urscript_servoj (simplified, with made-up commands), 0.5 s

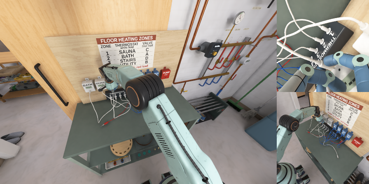R joints -21 43 58 -13 53 26, 680 224 178, 36 0 -93, 93 0 36, 19, tips 0 28 100, 11 4 133, -12 3 134. Torso joints 277. Base. Camera 54 186 684, 72 -21 -66, -28 -96 0
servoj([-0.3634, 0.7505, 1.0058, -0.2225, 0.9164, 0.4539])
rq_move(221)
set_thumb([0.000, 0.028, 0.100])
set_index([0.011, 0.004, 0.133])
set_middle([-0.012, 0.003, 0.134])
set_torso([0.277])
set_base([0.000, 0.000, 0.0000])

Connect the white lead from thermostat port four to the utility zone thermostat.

servoj([-0.3640, 0.7528, 1.0158, -0.2287, 0.9003, 0.4595])
rq_move(248)
set_index([0.002, 0.003, 0.128])
set_middle([-0.005, 0.002, 0.130])
set_base([0.000, 0.000, 0.0001])
